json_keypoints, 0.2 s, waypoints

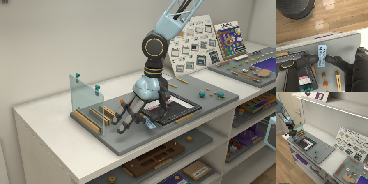R 510 409 907, 0 6 -100, -3 100 6, 16, tips 0 -21 158, 30 114 166, 0 18 160, -30 111 167. Base. Camera -283 802 1439, 83 -37 -43, -39 -92 3
{"arm": {"points": [510.7, 401.8, 1026.4, 511.0, 390.7, 905.6, 509.8, 426.6, 907.6], "thumb": [0.0, -21.3, 157.8], "index": [30.3, 113.8, 166.2], "middle": [0.0, 18.0, 160.1], "ring": [-30.3, 111.4, 167.2]}, "base": [0.0, 0.0, 0.000]}

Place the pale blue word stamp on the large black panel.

{"arm": {"points": [527.3, 373.3, 1029.9, 528.9, 369.9, 909.5, 520.1, 389.1, 910.7], "thumb": [0.0, -19.2, 157.6], "index": [30.3, 116.4, 164.1], "middle": [0.0, 14.7, 158.8], "ring": [-30.3, 111.1, 167.4]}}
